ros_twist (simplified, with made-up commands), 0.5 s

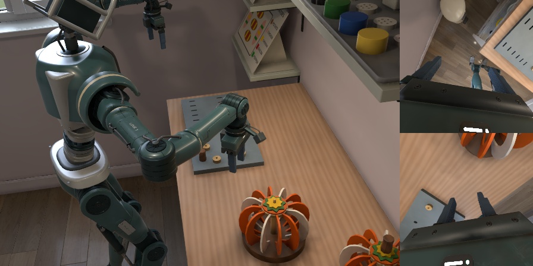R 338 -441 1021, 0 0 -100, -84 -53 0, 50. L 453 344 1106, 0 0 -100, 0 -100 0, 110. Base. Camera -226 -1318 1902, 37 72 -59, 86 -50 -7

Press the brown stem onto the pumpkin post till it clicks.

right_twist: {linear: {x: 0.000, y: 0.246, z: -0.067}, angular: {x: -0.01, y: 0.00, z: 0.99}}
right_gripper: {position: 0.050}
left_twist: {linear: {x: 0.000, y: 0.000, z: 0.000}, angular: {x: 0.00, y: 0.00, z: 0.00}}
left_gripper: {position: 0.110}
cmd_vel: {linear: {x: 0.000, y: 0.000}, angular: {z: 0.000}}
